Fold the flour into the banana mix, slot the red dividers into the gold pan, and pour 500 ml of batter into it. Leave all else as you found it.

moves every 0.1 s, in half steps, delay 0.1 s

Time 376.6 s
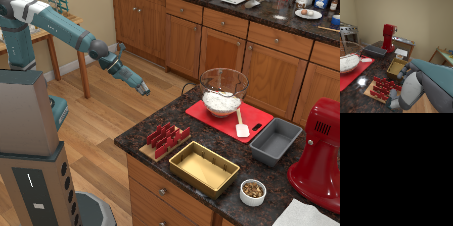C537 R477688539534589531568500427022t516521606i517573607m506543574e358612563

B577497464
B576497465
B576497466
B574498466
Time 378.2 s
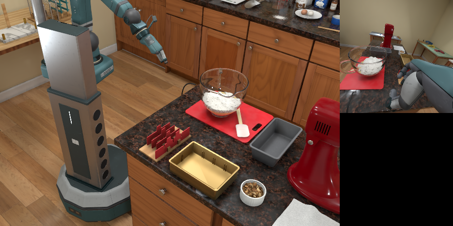C537 R497688603543589517538500407022t516521606i517573607m506543574e394612668

B530499486
B525499489
B521499491
B516499493
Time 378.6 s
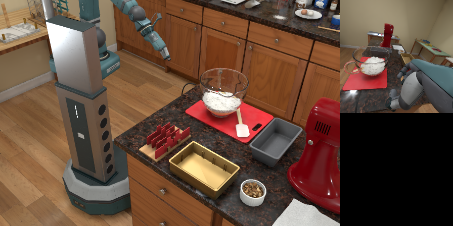C537 R501688610543589515533500406022t516521606i517573607m506543574e401612680

R500500500 B510499496
B504500498
hold
hold
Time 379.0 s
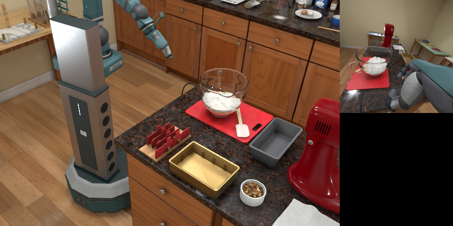C537 R503688613544589515532500405022t516521606i517573607m506543574e404612684

hold
B500500500
B501500500
B504500498
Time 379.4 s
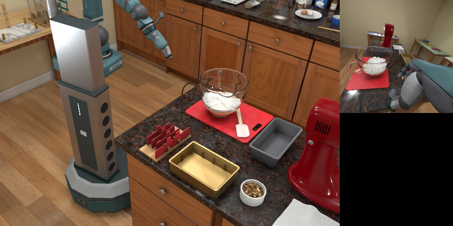C537 R503688613544589515532500405022t516521606i517573607m506543574e404612684

B507500494
B511500491
B515500489
B518500487
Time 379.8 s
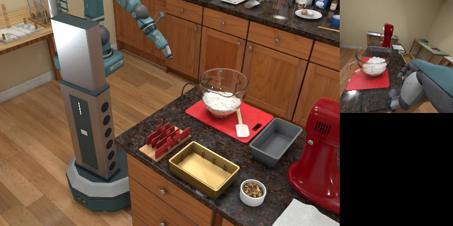C537 R503688613544589514531500405022t516521606i517573607m506543574e405612686

B521500485
B525500482
B529500479
B532499476
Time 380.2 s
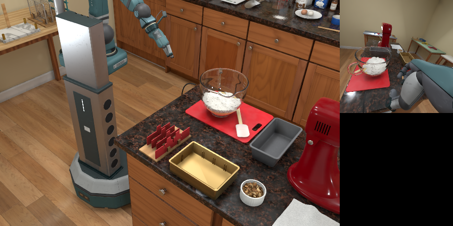C537 R505688616545589512526500404022t516521606i517573607m506543574e411612693

R500500500 B535499472
B538499471
B541499469
R500500500 B544499466
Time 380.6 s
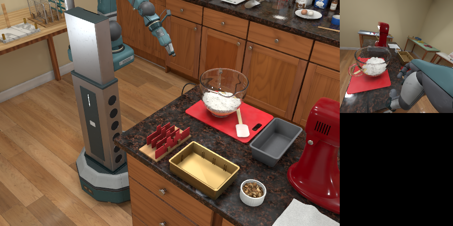C537 R508688620545589509519500402022t516521606i517573607m506543574e420612704

B547498463
R500500500500500500500 B550498460
R500500500 B553498459
B556498458
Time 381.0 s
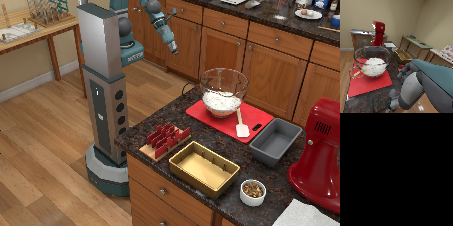C537 R512688625546589503508500400022t516521606i517573607m506543574e435612718

B558498454
B560497452
B563497450
B565497450
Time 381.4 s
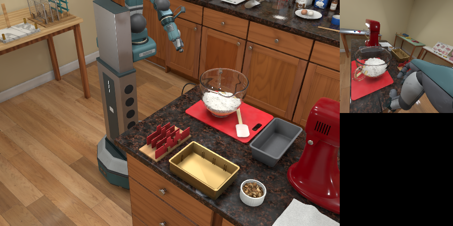C537 R519688630546589497494500400022t516521606i517573607m506543574e454612733

B567497449
B568496446
B570496445
B572496445
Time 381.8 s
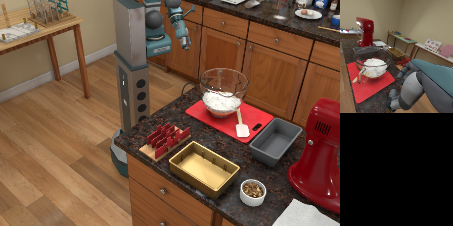C537 R527688635545589490479500402022t516521606i517573607m506543574e479612747

B573496445
B574496442
B575496442
B577495441
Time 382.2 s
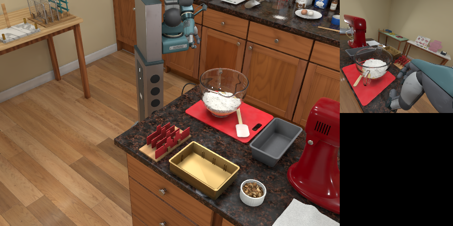C537 R538688640542589482461500408022t516521606i517573607m506543574e516612759

B578495439
B578495440
B578495441
B578495440
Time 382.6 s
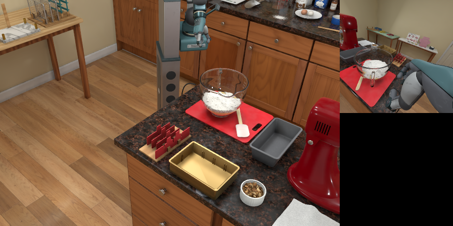C537 R548688642539589475447500415022t516521606i517573607m506543574e541612763

B579495440
B579495440
B579495441
B578496441
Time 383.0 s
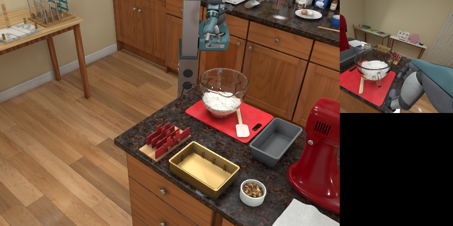C537 R560688642534589469432500426022t516521606i517573607m506543574e575612762

B578496442
B577496441
B576496442
B575496443
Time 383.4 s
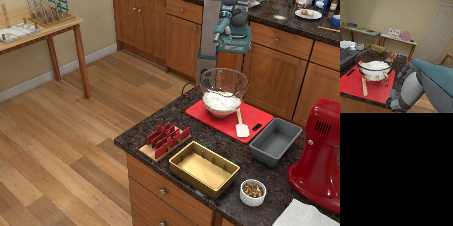C537 R571688640528589463420500440022t516521606i517573607m506543574e608612756

B574496443
B573496444
B572496446
B570496447
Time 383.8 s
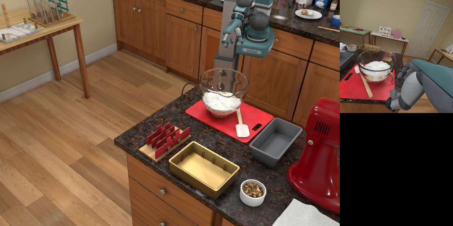C537 R582688636521589459411500454022t516521606i517573607m506543574e638612744

B568496448
B566497450
B564497453
B563497454
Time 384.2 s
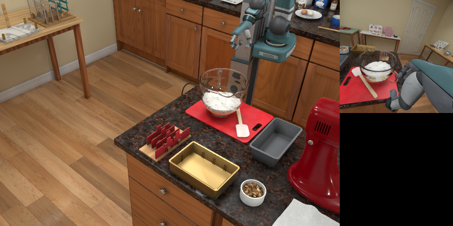C537 R592688631513589456404500471022t516521606i517573607m506543574e669612725

B560497455
B557498458
B555498460
B553498461
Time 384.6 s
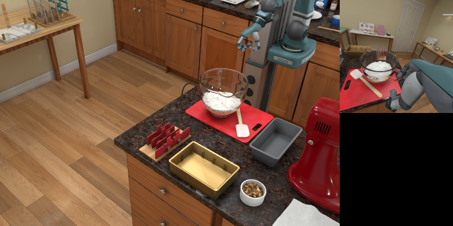C537 R598688626508589455401500483022t516521606i517573607m506543574e683612712

B550498462
B547498465
B544499468
B541499471
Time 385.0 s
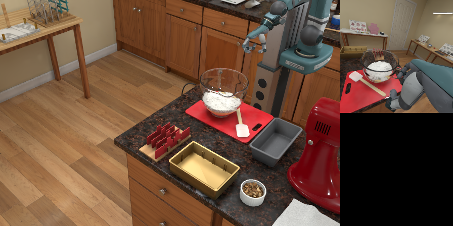C537 R603688620502589454400500496022t516521606i517573607m506543574e701612693

B538499472
B535499474
B531499477
B528499480
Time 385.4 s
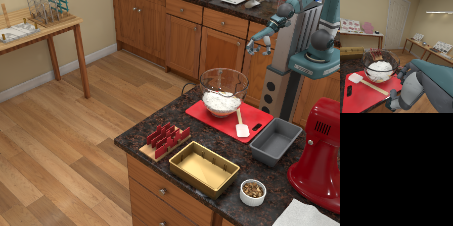C537 R607688616498589454400500503022t516521606i517573607m506543574e708612683

B524500483
R501500498 B521500486
B518500486
B515500488
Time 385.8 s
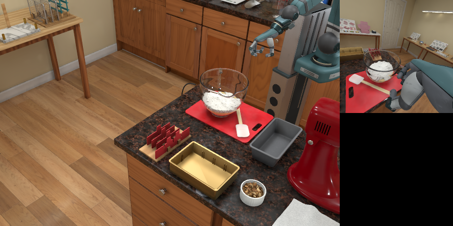C537 R609688612496589454400500509022t516521606i517573607m506543574e715612672

B511500491
B507500493
hold
hold
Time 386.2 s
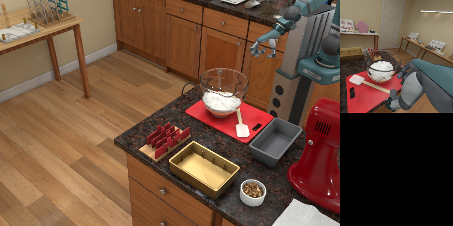C537 R610688611495589454401500511022t516521606i517573607m506543574e717612670

R497502501 B500500500
R494512499
R486528497504498500500
R471554495507496499500
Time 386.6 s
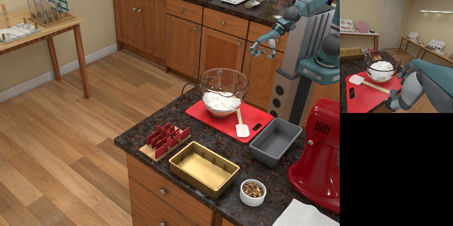C537 R610689611495589454401500511022t516521606i517573607m506543574e716612669

R460578494510494499500
R454592492512492500500
R454596492511492501500
R460594494506494501500
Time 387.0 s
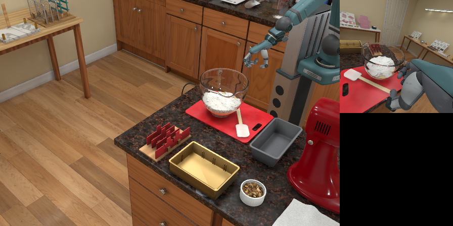C537 R602704609498592460400500507022t516521606i517573607m506543574e702613663

R471592495504496500500
R482588495
R489582496
R493566496
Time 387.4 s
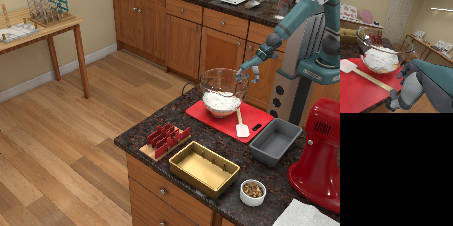C537 R596724608499593464400500504022t516521606i517573607m506543574e686617656

R497546498
R500522500
R500506500
hold
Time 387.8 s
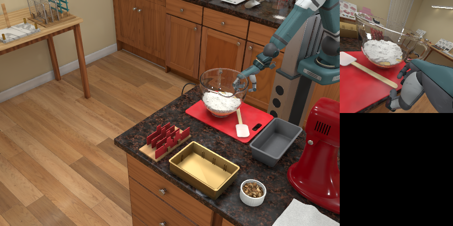C537 R595734607499593464400500504022t516521606i517573607m506543574e679621653

hold
R493508501
R485520503
R473536503500502500500
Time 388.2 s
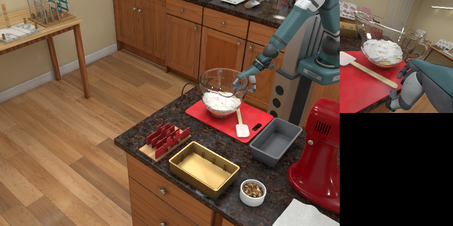C537 R594735608499593464400500504022t516521606i517573607m506543574e678621653

R467546502500502500500
R471544498
R481534489
R489526482500498500500
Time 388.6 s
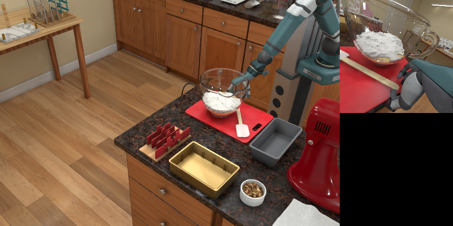C537 R588744607498593464400500505022t516521606i517573607m506543574e670627650

R495524481500496500500
R497518485
R499514490
R501510494
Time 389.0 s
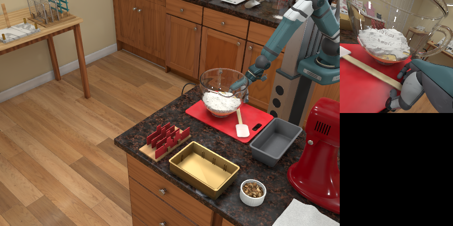C537 R587749604499593464400500503022t516521606i517573607m506543574e665631647

R502508497500498500500
R501506498
hold
R500506500500500500500i500500501
hold
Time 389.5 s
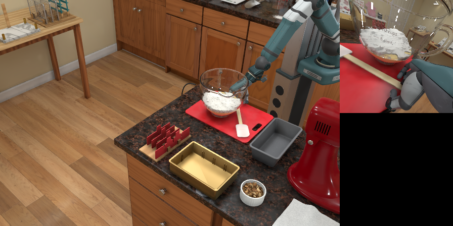C537 R587749603499593464400500502021t516522606i517572607m506543574e665631646

hold
R500504500t501499502i500500501
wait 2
Rt500505500i500495500
hold
Ri501495500
Ri501495500
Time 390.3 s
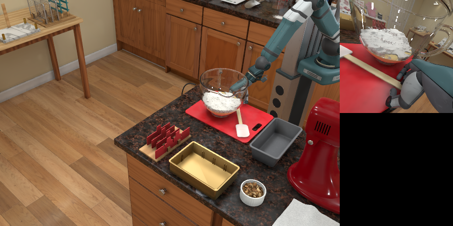C537 R587749603499593464400500502016t517525606i517568608m506543574e665631646

Rt500502500i501495500
Rt499497500i500495500
Ri500495500
Ri500495500
